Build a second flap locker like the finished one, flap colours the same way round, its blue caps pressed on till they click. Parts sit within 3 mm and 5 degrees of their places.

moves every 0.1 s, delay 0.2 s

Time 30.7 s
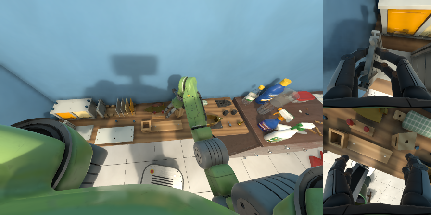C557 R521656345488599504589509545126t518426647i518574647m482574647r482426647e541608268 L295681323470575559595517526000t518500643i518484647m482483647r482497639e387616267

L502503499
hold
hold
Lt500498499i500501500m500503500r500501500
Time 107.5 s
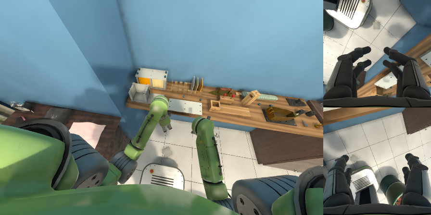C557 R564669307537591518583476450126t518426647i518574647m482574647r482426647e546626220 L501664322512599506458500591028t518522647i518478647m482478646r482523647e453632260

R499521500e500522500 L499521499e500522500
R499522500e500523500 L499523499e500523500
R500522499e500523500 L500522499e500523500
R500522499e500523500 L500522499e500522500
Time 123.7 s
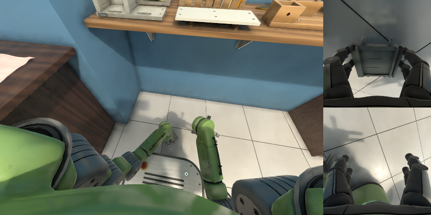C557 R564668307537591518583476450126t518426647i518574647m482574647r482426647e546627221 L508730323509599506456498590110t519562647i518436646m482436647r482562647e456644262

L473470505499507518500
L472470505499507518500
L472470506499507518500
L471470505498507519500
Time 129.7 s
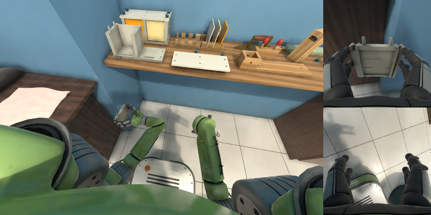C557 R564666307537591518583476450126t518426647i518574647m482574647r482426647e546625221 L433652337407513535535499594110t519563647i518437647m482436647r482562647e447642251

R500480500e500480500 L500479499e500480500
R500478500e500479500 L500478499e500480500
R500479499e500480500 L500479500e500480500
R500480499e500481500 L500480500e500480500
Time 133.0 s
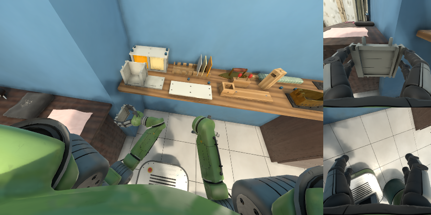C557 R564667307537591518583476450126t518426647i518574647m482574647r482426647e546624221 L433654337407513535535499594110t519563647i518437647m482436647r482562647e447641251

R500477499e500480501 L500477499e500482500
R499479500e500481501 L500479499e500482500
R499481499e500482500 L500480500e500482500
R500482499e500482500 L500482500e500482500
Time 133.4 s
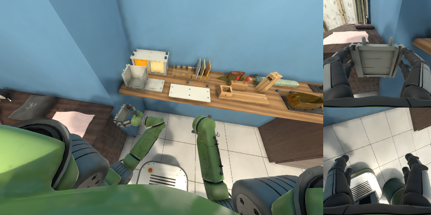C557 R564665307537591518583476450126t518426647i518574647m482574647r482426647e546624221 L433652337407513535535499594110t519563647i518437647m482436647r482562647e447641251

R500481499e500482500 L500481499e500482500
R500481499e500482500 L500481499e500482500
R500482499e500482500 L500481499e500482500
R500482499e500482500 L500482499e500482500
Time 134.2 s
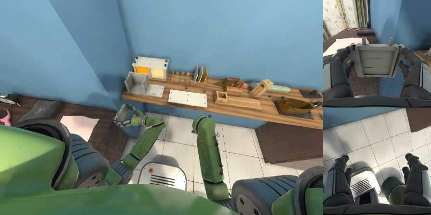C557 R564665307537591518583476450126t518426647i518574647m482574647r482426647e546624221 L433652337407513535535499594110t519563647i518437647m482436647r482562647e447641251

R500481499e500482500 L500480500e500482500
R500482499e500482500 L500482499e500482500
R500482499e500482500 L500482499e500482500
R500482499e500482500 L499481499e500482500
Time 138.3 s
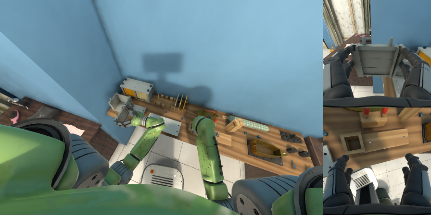C557 R564667307537591518583476450126t518426647i518574647m482574647r482426647e545625221 L432654337407513535535499594110t519563647i518437647m482437647r482563647e446642251

B527459516
B523465513
B519472511
B514479508
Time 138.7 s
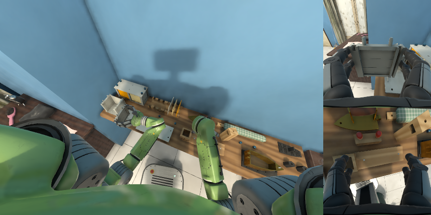C557 R564667307537591518583476450126t518426647i518574647m482574647r482426647e545625220 L432654336407513535535499594110t519563647i518437647m482437647r482563647e446642250

B509486505
hold
hold
hold
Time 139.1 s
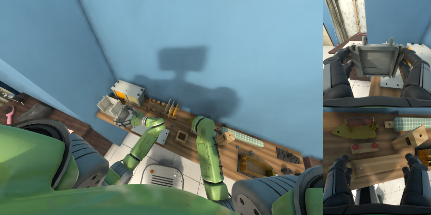C557 R563667307537591518583476450126t518426647i518574647m482574647r482426647e545625220 L432654336407513535535499594110t519563647i518437647m482437647r482563647e446642250

hold
hold
hold
hold
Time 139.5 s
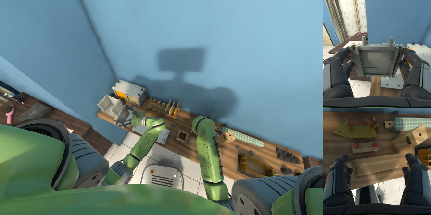C557 R565667307537591518583476450126t518426647i518574647m482574647r482426647e547625221 L433654337407513535535499594110t519563647i518437647m482437647r482563647e448642251

hold
hold
hold
L500507506500501500500
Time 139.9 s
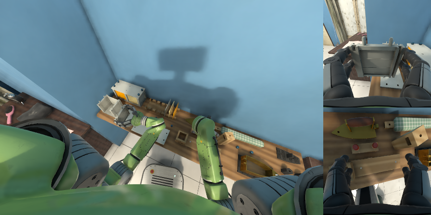C557 R564667307537591518583476450126t518426647i518574647m482574647r482426647e546625220 L432654337407513535535499594110t519563647i518437647m482437647r482563647e447642251

L501516514
L502526523500502500500
L503533530500503500500
L503536532500504500500
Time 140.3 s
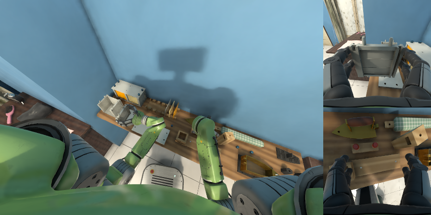C557 R564667307537591518583476450126t518426647i518574647m482574647r482426647e546625221 L433660343408513537537499593110t519563647i518437647m482437647r482563647e450642256

L503535531500504500500
L502529525500504499500
L502521517500503499500
L501511508i500534502m500530502
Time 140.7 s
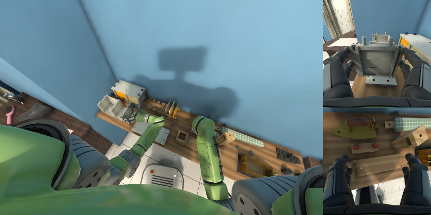C557 R564667307537591518583476450126t518426647i518574647m482574647r482426647e546625220 L434675356410512541541500591110t519563647i518437647m482437647r482563647e456642266

hold
hold
hold
hold
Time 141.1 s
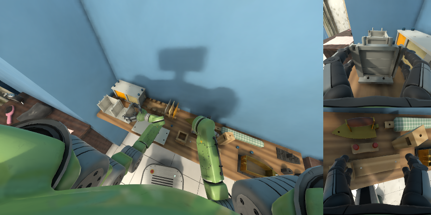C557 R564667307537591518583476450126t518426647i518574647m482574647r482426647e546625220 L435678358410513542542500591110t519563647i518437647m482437647r482563647e457642269

hold
hold
L499498499
hold
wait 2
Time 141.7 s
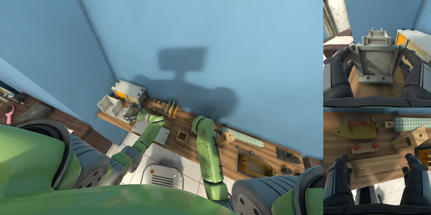C557 R564667307537591518583476450126t518426647i518574647m482574647r482426647e546625220 L434678358410513542542499591110t519563647i518437647m482437647r482563647e457642268

L499503499
L499506499
L499508499500501500500
L499508498
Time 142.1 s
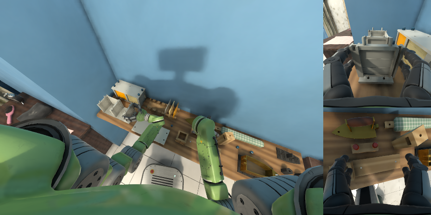C557 R564667307537591518583476450126t518426647i518574647m482574647r482426647e546625220 L434679358410513542542499591110t519563647i518437647m482437647r482563647e457642269

L499507498
L499506499
L500506499
L500505499
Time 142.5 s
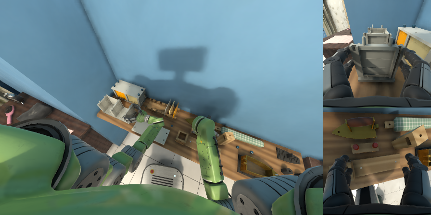C557 R564667307537591518583476450126t518426647i518574647m482574647r482426647e546625220 L434682358410513543543499590110t519563647i518437647m482437647r482563647e457642269

hold
hold
Lt500486501i500526502m500523502r500476502
Lt500495501i500509502m500508502r500492502
Lt500501500i500499500m500499500r500501500
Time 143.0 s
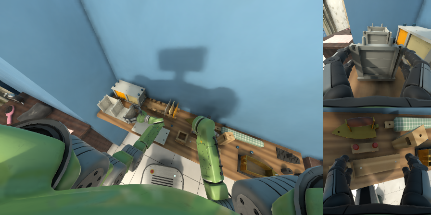C557 R564667307537591518583476450126t518426647i518574647m482574647r482426647e546625221 L434684358410513543543500590112t519564647i518436647m482436647r482564647e458642270

Lt500501500i500499500m500499500r500501500
Lt500501500i500498500m500498500r500501500
Lt500502500i500498500m500498500r500502500
Lt500506500i500495500m500495500r500505500
Lt500507500i500493500m500493500r500507500
Lt500506500i500494500r500506500
Lm500497500
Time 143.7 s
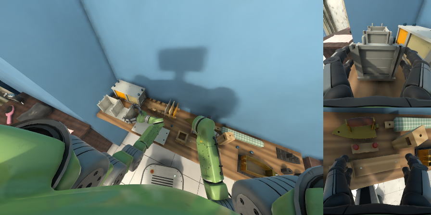C557 R564667307537591518583476450126t518426647i518574647m482574647r482426647e546625220 L434684358410513543543500590126t519571646i518429646m482429647r482570647e458642270

Lr500501500
hold
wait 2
L511491494
L522483489
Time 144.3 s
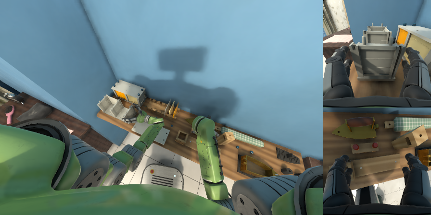C557 R564667307537591518583476450126t518426647i518574647m482574647r482426647e546625220 L434684358410513543543500590126t519574646i518426646m482426647r482574647e458642270

L526479487
L524480488
L514487492
L504495497
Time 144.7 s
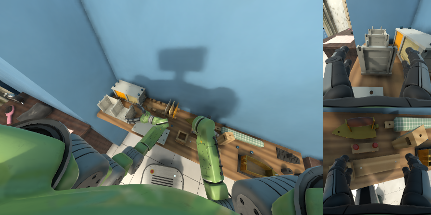C557 R564667307537591518583476450126t518426647i518574647m482574647r482426647e546625220 L443677354411513543543499590126t519574646i518426646m482426647r482574647e458642268

hold
hold
hold
hold
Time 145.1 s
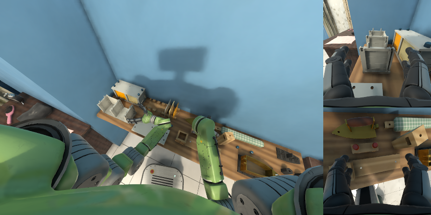C557 R564667307537591518583476450126t518426647i518574647m482574647r482426647e546625220 L445675353411513543543500590126t519574646i518426646m482426647r482574647e459642267

L503498501501498497500t500494500i500506500m500506500r500495500
L507496502501495494500t500488500i500512500m500511500r500489500
L512494504502493491500t500488500i500512500m500511500r500489500
L514493506502491488500t500491500i500511500m500510500r500490500
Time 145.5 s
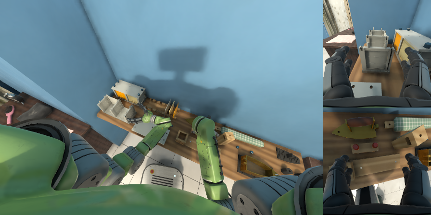C557 R564667307537591518583476450126t518426647i518574647m482574647r482426647e546625221 L447675354410516540540497592119t519568647i518433647m482432647r482568647e460641269

L515492506502490487500t500494500i500512500m500511500r500490500
L515492506503489487500t500495500i500512500m500511500r500490500
L515492506503489487500t500495500i500511500m500511500r500490500
L515492506502490487500t500494500i500512500m500511500r500490500
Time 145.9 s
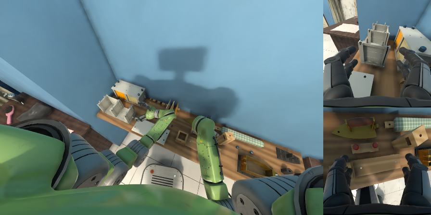C557 R564667307537591518583476450126t518426647i518574647m482574647r482426647e546625220 L453672356409532528525488596093t519557647i518447647m482446647r482555647e466638277

L515492506502490487500t500493500i500512500m500511500r500489500
L515492506503490487500t500492500i500512500m500511500r500489500
L515492506503489487500t500491500i500512500m500511500r500489500
L514493505502489487500t500491500i500512500m500512500r500488500
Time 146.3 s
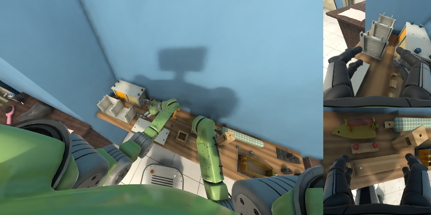C557 R564667307537591518583476450126t518426647i518574647m482574647r482426647e546625220 L460670358414548516507481598071t519549647i518461647m482459647r482542647e471632285

L514493505502490486500t500491500i500512500m500512500r500488500
L515493506503490486500t500490500i500512500m500513500r500487500
L515494506503490487500t500488500i500513500m500513500r500487500
L514495505502490487500t500488500i500506500m500512500r500487500
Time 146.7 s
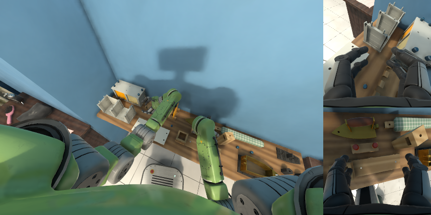C557 R564667307537591518583476450126t518426647i518574647m482574647r482426647e546625220 L467667360423564505488478597046t519537647i518475647m482473647r482528647e474626292

L513496505502490487500t500487500i500506500m500507500r500493500
L514496505503490487500t500487499m500505499r500495499
L514496505503489487500t500497499i500506498m500506498r500494498
L514497505502489486500t500494497i500513495m500513495r500486495
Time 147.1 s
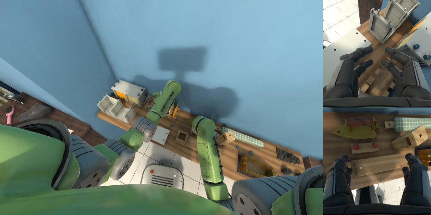C557 R564667307537591518583476450126t518426647i518574647m482574647r482426647e546625220 L474666363437577496469479593021t519521647i518484647m482484647r482517647e475619298

L514498505502490486500t500496500i500499500m500499500r500499500
L513499505503490487500t500495499i500505498m500505498r500495498
L514499505503490487500t500490497i500512495m500512495r500488495
L513500505503490487500t500500501i500496502m500496502r500505502
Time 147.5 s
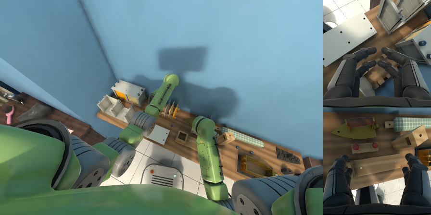C557 R564667307537591518583476450126t518426647i518574647m482574647r482426647e546625220 L481666365454588491451484586010t519515645i518489645m482489645r482510645e474613302

L513500505503490487500r500508503
L514501505502490487500
L514501505502490487500i500495501m500496501
L514502505503490487500
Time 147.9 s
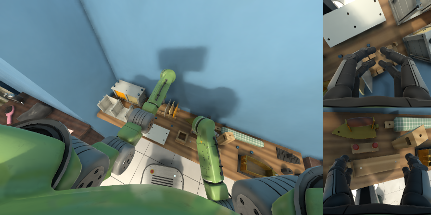C557 R564667307537591518583476450126t518426647i518574647m482574647r482426647e546625220 L488666367474596488436492577012t519515646i518487646m482487646r482513646e472611305

L513503505503490487500
L513503504503490486500
L514503504503490486500
L513503504503490487500
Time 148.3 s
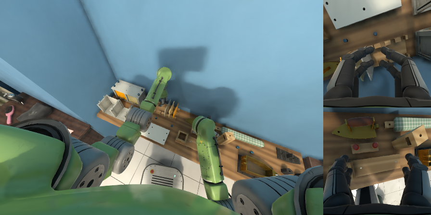C557 R564667307537591518583476450126t518426647i518574647m482574647r482426647e546625220 L495668370495599489425503566014t519515646i518485646m482485647r482515646e469612305

L513504504503490487500
L514504504503490487500
L514503505503490487500
L513503504502490487500
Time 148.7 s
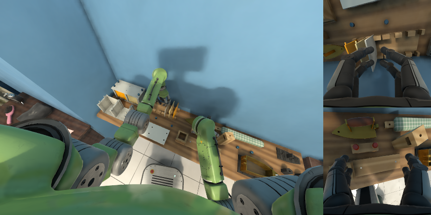C557 R564667307537591518583476450126t518426647i518574647m482574647r482426647e546625220 L502670372515599494418516554014t519515646i518485646m482485647r482515646e466615304

L511503503502492489500
L507502502502494492500
L503500501
hold
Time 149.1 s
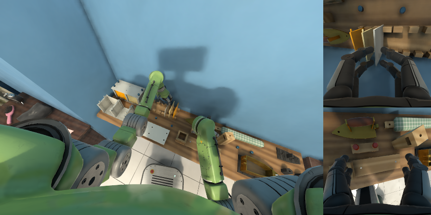C557 R564667307537591518583476450126t518426647i518574647m482574647r482426647e546625220 L507671374530595499415527545014t519515646i518485646m482485647r482515646e464618302

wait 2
Lt500489498i500494500m500495500r500492498
hold
Lt500490498i500494500m500494500r500492498
Li500496500m500495500r500493498
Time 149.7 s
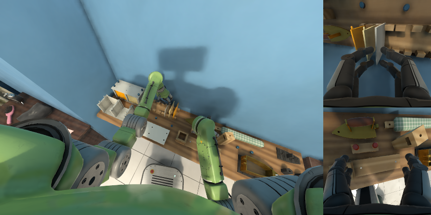C557 R564667307537591518583476450126t518426647i518574647m482574647r482426647e546625220 L507671375532595500415529544011t519509646i518482646m482483647r482511646e464619301

hold
hold
hold
hold
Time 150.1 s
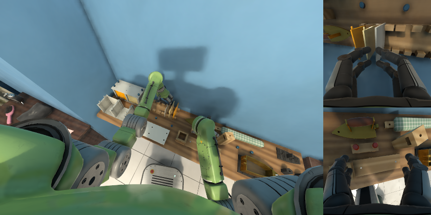C557 R564667307537591518583476450126t518426647i518574647m482574647r482426647e546625220 L507671375532595500415529544009t519503644i518477647m482477647r482503644e464619301

hold
L500510498
L501520498
L500523498
L500520499
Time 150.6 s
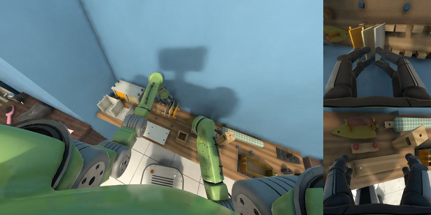C557 R564667307537591518583476450126t518426647i518574647m482574647r482426647e546625220 L508676374532595500415529544010t519503644i518477647m482477647r482503643e464620301

L499513499
L500504499
hold
hold
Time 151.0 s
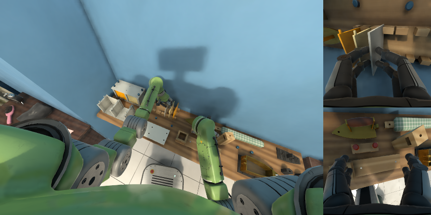C557 R564667307537591518583476450126t518426647i518574647m482574647r482426647e546625220 L508681374532595500415529544010t519503644i518477647m482477647r482503643e464621301

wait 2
Lt500496498i500505501m500505501r500497497
hold
Li500505500m500506500
Li500507499m500507499r500498499
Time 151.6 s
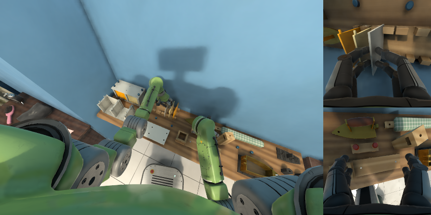C557 R564667307537591518583476450126t518426647i518574647m482574647r482426647e546625220 L508681374532595500415529544006t519501643i518479647m482479647r482501642e464622301

Lt500499499m500507499
Lt499499499i500507499m500508498r500499500
Lt499499499i500507499m500509498
L499500499i500508499m500510497r500498499
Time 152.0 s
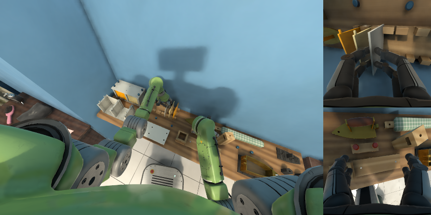C557 R564667307537591518583476450126t518426647i518574647m482574647r482426647e546625220 L508681374532595500415529544000t519500643i518484647m482484647r482500641e464622301

Li500509498m500510496r500496498
Lt500497499i500509497r500494497
Lt500495499i500508497r500493496
hold
